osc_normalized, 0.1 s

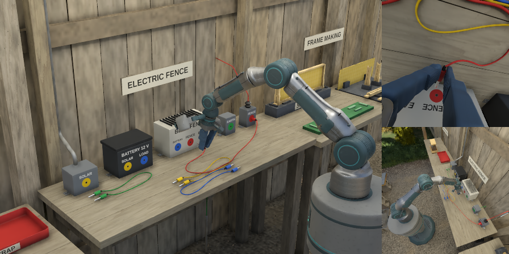R 729 -148 54, 21 -3 -98, 43 90 6, 10. Base. Camera -157 1835 1111, 39 -83 -40, -90 -43 0

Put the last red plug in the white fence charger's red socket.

[0.004, -0.005, -0.005, 0.002, 0.003, 0.019, 0.96, 0.000, 0.000, 0.000]
